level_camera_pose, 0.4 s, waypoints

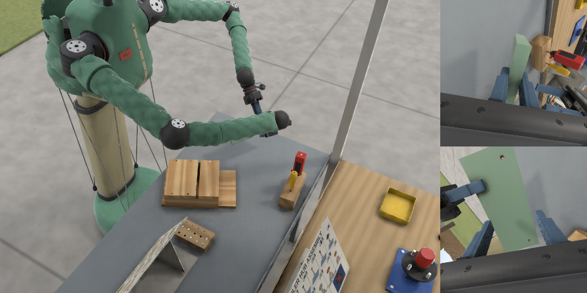R 214 1398 1523, -30 75 59, 30 66 -69, 70. L 222 1427 1639, 36 71 -61, 35 -71 -62, 18. Base. Camera 1612, 1 71 71, 100 -2 0
R554850631470575559530566431070 L555857660536571439535429438018 B500500500

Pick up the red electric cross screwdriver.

R571842611488591540503540408065 L555856660535570438535429439000
